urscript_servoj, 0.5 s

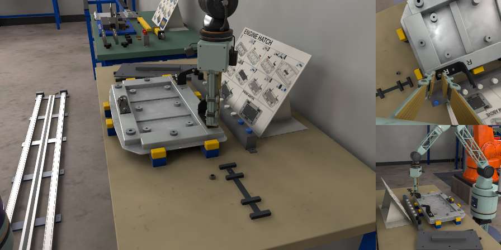R joints 0 35 102 0 42 29, 793 -2 96, 0 0 -100, 50 87 0, 22. Torso joints 22. Camera 468 -842 558, 24 84 -48, 96 -28 0
servoj([0.0038, 0.6190, 1.7871, 0.0021, 0.7336, 0.5133])
rq_move(223)
set_torso([0.022])

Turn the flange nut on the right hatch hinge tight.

servoj([-0.0142, 0.6062, 1.8217, -0.0004, 0.7154, 0.5344])
